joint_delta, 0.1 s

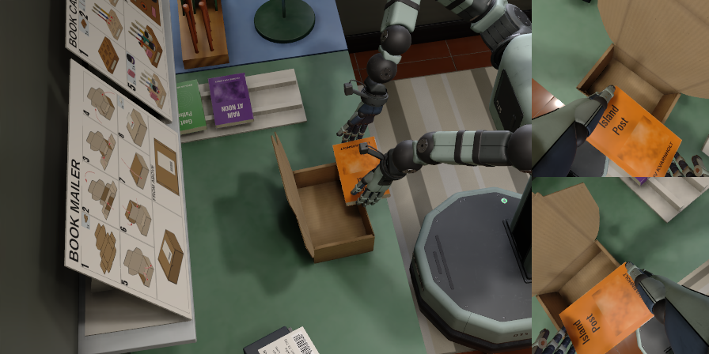R joints 129 29 65 115 47 -12 88, 475 -6 184, 16 85 -50, 26 -52 -81, 26, tips 47 87 63, 22 122 80, 4 130 85, -15 123 81. L joints 151 19 29 120 14 -17 94, 477 55 183, 18 -84 -51, -24 -54 81, 25, tips 46 -87 63, 23 -121 81, 4 -128 86, -15 -121 82. Torso joints 617. Base. Camera 743 1023 1653, -2 -56 -83, -99 13 -7

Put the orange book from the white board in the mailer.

R460440496396455496451485t500500500i499490508m501493507r500496504 L463519476442473504450485t500500500i498513511m502507506r501507507 B500500500
